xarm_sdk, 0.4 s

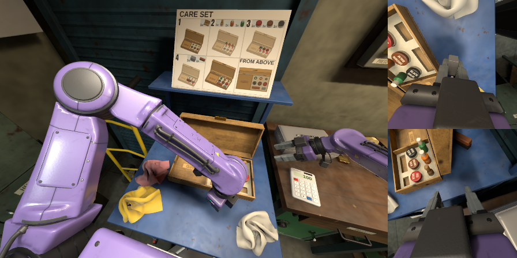R 575 -254 923, 10 70 -70, 99 -14 0, 61. L 300 -18 904, 0 1 -100, -88 48 1, 23. Base. Camera 130 22 1412, 69 20 -69, 27 -96 0
right.set_servo_cartesian([575.4, -253.7, 923.0, 179.6, -45.4, 82.3])
right.set_gripper_position(549)
left.set_servo_cartesian([300.1, -18.1, 904.3, 179.7, 0.2, -118.7])
left.set_gripper_position(204)
base.move(0.0, 0.0, 0.0)

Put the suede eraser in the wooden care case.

right.set_servo_cartesian([575.7, -254.1, 922.7, 179.6, -45.3, 82.1])
left.set_servo_cartesian([347.4, -66.6, 908.1, 180.0, 0.1, -100.8])
left.set_gripper_position(152)
base.move(-0.2, 0.0, 0.0)
